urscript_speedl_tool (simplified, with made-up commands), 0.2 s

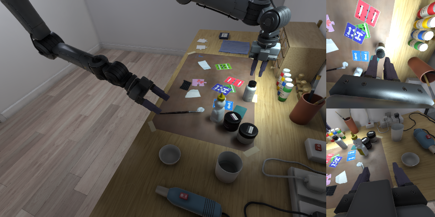R -44 448 478, 78 53 -34, -41 3 -91, 68. L 360 426 613, 1 100 0, 90 -1 -43, 21. Base. Camera 581, -6 70 71, 100 9 0

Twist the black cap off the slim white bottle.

right: speedl(in_tool([0.000, 0.000, 0.000, 0.00, 0.00, 0.00]), a=5)
right: rq_move(71)
left: speedl(in_tool([-0.005, 0.003, -0.001, 0.00, 0.00, 0.00]), a=5)
left: rq_move(118)
set_base([0.000, 0.000, 0.00])
